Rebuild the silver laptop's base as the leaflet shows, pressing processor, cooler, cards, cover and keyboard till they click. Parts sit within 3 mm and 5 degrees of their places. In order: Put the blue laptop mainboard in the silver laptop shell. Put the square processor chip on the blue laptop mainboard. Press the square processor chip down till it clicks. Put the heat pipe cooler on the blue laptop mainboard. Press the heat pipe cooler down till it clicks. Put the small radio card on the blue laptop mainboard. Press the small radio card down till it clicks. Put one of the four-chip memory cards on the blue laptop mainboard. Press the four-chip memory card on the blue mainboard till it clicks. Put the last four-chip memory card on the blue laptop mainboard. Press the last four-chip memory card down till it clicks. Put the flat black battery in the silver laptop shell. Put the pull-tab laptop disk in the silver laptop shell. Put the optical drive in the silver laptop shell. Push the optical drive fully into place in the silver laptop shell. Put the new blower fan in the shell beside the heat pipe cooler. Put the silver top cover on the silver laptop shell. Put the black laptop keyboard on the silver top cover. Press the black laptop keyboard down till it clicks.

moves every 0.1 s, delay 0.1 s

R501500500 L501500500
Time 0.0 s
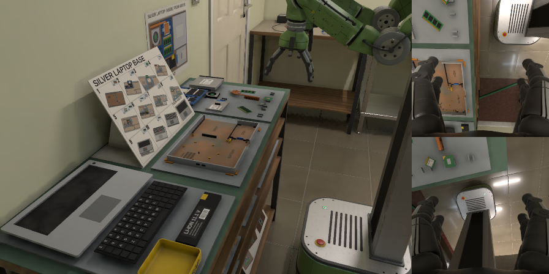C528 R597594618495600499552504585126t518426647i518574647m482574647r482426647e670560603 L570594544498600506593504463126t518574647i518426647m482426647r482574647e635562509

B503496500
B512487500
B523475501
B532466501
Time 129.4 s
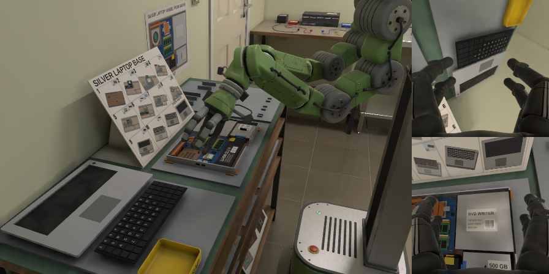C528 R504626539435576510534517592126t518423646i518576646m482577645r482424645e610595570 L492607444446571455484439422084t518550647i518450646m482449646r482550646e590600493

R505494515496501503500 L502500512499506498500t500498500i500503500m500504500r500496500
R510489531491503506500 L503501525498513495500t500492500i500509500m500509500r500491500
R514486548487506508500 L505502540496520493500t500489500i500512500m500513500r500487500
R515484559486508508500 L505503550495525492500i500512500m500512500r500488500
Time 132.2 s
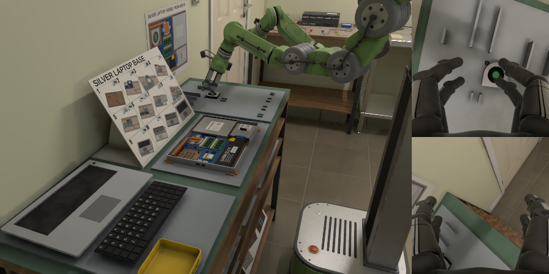C528 R543607675455570555589536528126t518423646i518576646m482577645r482424645e630601609 L501630615464593512521496598055t518535647i518465647m482465647r482534647e576576552

R501499498 L501502514496506498500
L500499503
hold
hold
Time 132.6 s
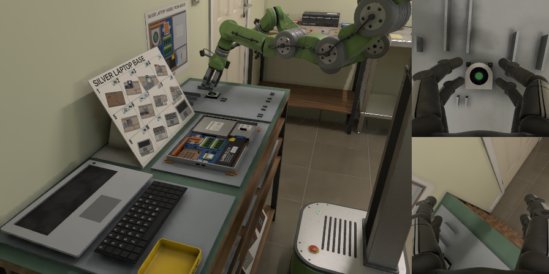C528 R543607675455570555589536528126t518423646i518576646m482577645r482424645e630601609 L502632621467594509528501596055t518535647i518465647m482465647r482534647e573571556

hold
hold
hold
R500499498 L500498497
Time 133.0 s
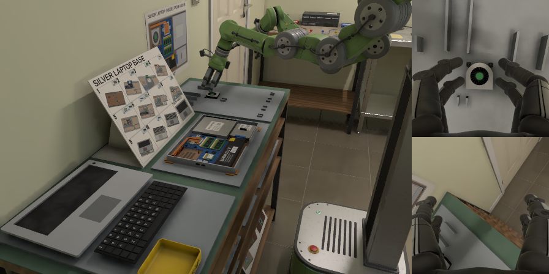C528 R543607675455570554589536528126t518423646i518576646m482577645r482424645e630601609 L502632621467594509528501596055t518535647i518465647m482465647r482534647e573571556

hold
hold
hold
hold
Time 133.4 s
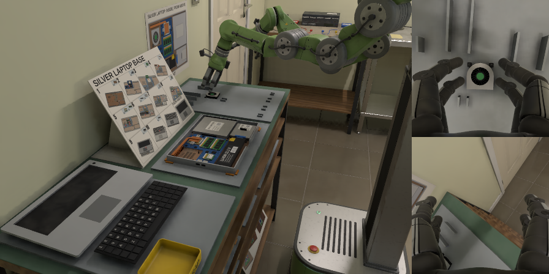C528 R543607675455570555589536528126t518423646i518576646m482577645r482424645e630601609 L501631620467594509528500596055t518535647i518465647m482465647r482534647e573572556

L501507499
L501513499501500500500
L501514499
L500511498
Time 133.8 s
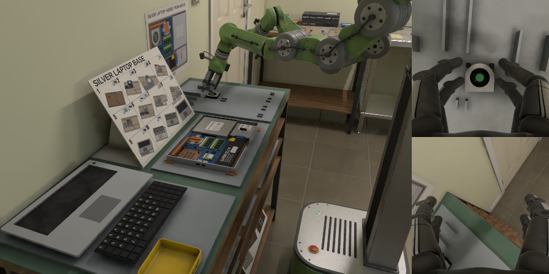C528 R543607675455570554589536528126t518423646i518576646m482577645r482424645e630601609 L502636620467594510528500596055t518535647i518465647m482465647r482534647e573573556

L500506498
hold
hold
Lt500496500i500503500m500503500
Lt500491500i500509500m500509500
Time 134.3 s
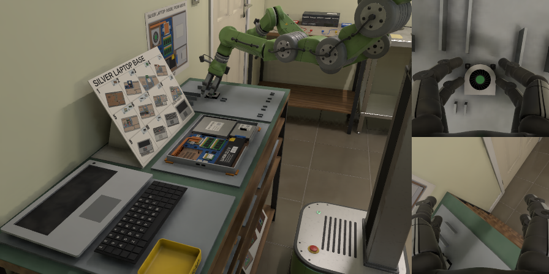C528 R543607675455570555589536528126t518423646i518576646m482577645r482424645e630601609 L501638620467594510528500596055t518535647i518465647m482465647r482535647e573574556

Lt500487500i500512500m500508500
Lt500498499i500503499m500503499r500496499
Lt500499498i500504498m500507498r500490498
Lt500501498i500502498m500507498r500489498
